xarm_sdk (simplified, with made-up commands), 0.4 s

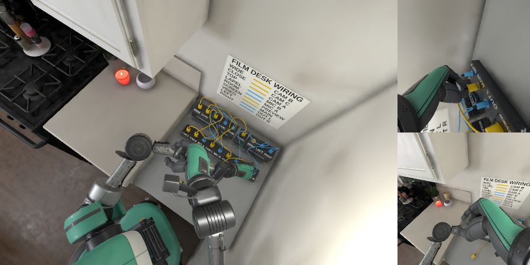R 401 203 507, -38 55 -74, 82 57 0, 10, tips 15 29 124, 15 65 126, 6 43 74, -10 40 66, -22 39 59. L 725 80 75, 67 31 -67, -42 91 -1, 0, tips 15 -43 124, 15 -60 126, 7 -44 69, -10 -40 61, -21 -40 55. Base. Camera 353 72 1028, 25 26 -93, 85 -52 8
right.set_servo_cartesian([400.7, 203.4, 506.5, -179.7, -42.1, 124.3])
right.set_gripper_position(87)
right.move_thumb(14.9, 29.1, 124.5)
right.move_index(15.1, 64.8, 125.8)
right.move_middle(5.8, 43.0, 74.3)
right.move_ring(-10.2, 40.5, 66.4)
right.move_little(-21.6, 38.7, 59.2)
left.set_servo_cartesian([724.7, 80.0, 75.1, -179.6, 47.9, -154.6])
left.set_gripper_position(0)
left.move_thumb(14.6, -42.6, 124.2)
left.move_index(15.5, -60.3, 125.6)
left.move_middle(6.7, -44.2, 69.4)
left.move_ring(-9.7, -40.0, 61.1)
left.move_little(-21.0, -39.6, 55.0)
base.move(0.0, 0.0, 0.0)

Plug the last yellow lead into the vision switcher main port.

right.set_servo_cartesian([401.1, 203.4, 506.4, -179.7, -42.2, 124.3])
right.move_thumb(14.8, 29.2, 124.5)
right.move_index(14.9, 64.5, 125.7)
right.move_middle(5.7, 43.1, 74.5)
right.move_ring(-10.3, 40.6, 66.5)
right.move_little(-21.0, 38.8, 58.7)
left.set_servo_cartesian([726.4, 78.6, 65.1, -179.8, 47.8, -154.7])
left.move_thumb(16.1, -52.8, 120.2)
left.move_index(17.5, -48.8, 121.7)
left.move_middle(6.8, -44.3, 64.6)
left.move_ring(-9.6, -41.1, 57.5)
left.move_little(-21.3, -41.0, 51.6)
base.move(0.0, -0.1, 0.0)
